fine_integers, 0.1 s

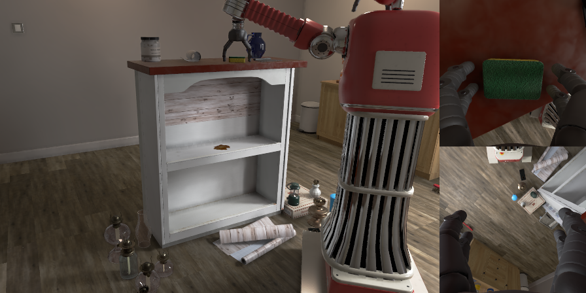R 470 28 1183, 0 0 -100, 0 100 0, 126, tips 18 -74 147, 18 74 147, -18 74 147, -18 -74 147. L 431 641 949, 23 5 -97, 22 -98 0, 110, tips 18 63 147, 18 -63 147, -18 -63 147, -18 63 147. Camera -1359 294 1082, 92 22 -32, 24 -97 1
47040,2810,118339,-5,-31409,1,12610,1842,-7381,14668,1842,7362,14674,-1842,7363,14674,-1842,-7363,14674,43080,64068,94885,-30764,-3347,-3624,10990,1842,6312,14676,1842,-6278,14686,-1842,-6279,14686,-1842,6297,14651

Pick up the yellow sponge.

47037,2812,118327,-2,-31414,1,12610,1842,-7381,14669,1842,7362,14675,-1842,7362,14674,-1842,-7362,14675,43077,64075,94907,-30763,-3339,-3624,8959,1842,5238,14877,1842,-5285,14886,-1842,-5286,14886,-1842,5312,14851
